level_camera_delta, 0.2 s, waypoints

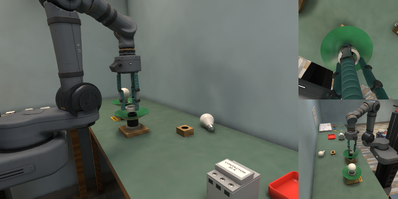R -82 165 670, 0 100 0, 96 0 28, 51. Camera 281, -1 21 98, 100 6 0

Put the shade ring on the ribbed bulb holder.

R499506504500496500497
